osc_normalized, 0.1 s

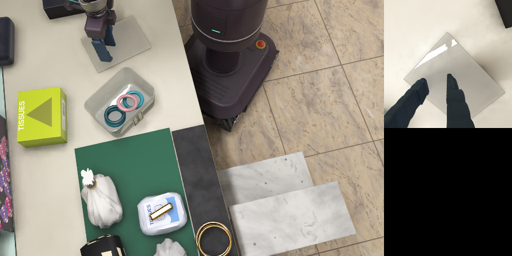R 436 -221 738, 1 -1 -100, -91 -42 -1, 45. Camera 893 409 1876, -29 -19 -94, -53 85 -1

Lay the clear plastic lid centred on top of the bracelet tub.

[-0.043, 0.087, 0.000, 0.000, 0.000, 0.000, 0.22]
